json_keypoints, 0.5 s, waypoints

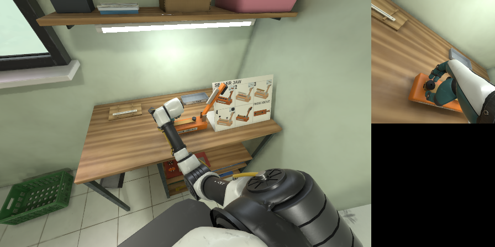R 560 -293 885, 0 1 -100, 88 -47 -1, 32, tips 15 23 124, 24 70 126, 6 70 126, -10 40 64, -21 39 59. Base. Head -34 45. Camera 76 -49 1449, 56 -39 -73, -56 -83 2
{"arm": {"points": [560.4, -294.2, 1004.7, 537.5, -280.5, 884.8, 583.3, -305.0, 884.5], "thumb": [15.1, 23.3, 123.8], "index": [23.8, 70.3, 125.7], "middle": [6.1, 70.3, 125.6], "ring": [-9.6, 40.2, 63.5], "little": [-20.9, 38.8, 59.0]}, "base": [0.0, 0.0, 0.000], "head": [-0.595, 0.787]}

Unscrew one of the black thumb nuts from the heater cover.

{"arm": {"points": [561.8, -293.0, 1004.2, 563.9, -266.5, 884.3, 558.3, -318.4, 884.1], "thumb": [15.4, 24.3, 123.9], "index": [24.0, 70.4, 125.7], "middle": [6.0, 70.3, 125.6], "ring": [-9.6, 40.2, 65.5], "little": [-20.6, 38.8, 59.2]}, "base": [-0.1, 0.0, 0.001], "head": [-0.592, 0.788]}
